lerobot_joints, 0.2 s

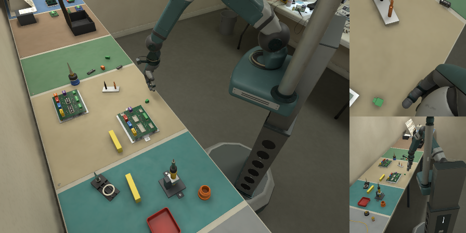R joints -22 46 104 24 54, 508 217 73, -44 35 -83, 73 -40 -55, 16, tips 15 25 124, 15 69 126, 6 44 74. Torso joints 756. Base. Camera -47 902 849, 35 -57 -75, -85 -53 1
{"j1.pos": -21.7, "j2.pos": 46.4, "j3.pos": 103.7, "j4.pos": 24.2, "j5.pos": 53.6, "grip.pos": 16, "thumb_x.pos": 15.1, "thumb_y.pos": 25.5, "thumb_z.pos": 124.2, "index_x.pos": 15.4, "index_y.pos": 68.7, "index_z.pos": 125.7, "middle_x.pos": 5.8, "middle_y.pos": 43.5, "middle_z.pos": 74.4, "t1.pos": 756.2, "forward.pos": 0.0, "left.pos": 0.0, "turn_left.pos": 0.0}

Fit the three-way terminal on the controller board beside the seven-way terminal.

{"j1.pos": -22.6, "j2.pos": 45.0, "j3.pos": 113.8, "j4.pos": 1.3, "j5.pos": 54.6, "grip.pos": 16, "thumb_x.pos": 15.1, "thumb_y.pos": 25.6, "thumb_z.pos": 124.2, "index_x.pos": 15.3, "index_y.pos": 68.2, "index_z.pos": 125.7, "middle_x.pos": 6.2, "middle_y.pos": 43.3, "middle_z.pos": 74.3, "t1.pos": 756.1, "forward.pos": 0.2, "left.pos": 0.0, "turn_left.pos": 0.0}
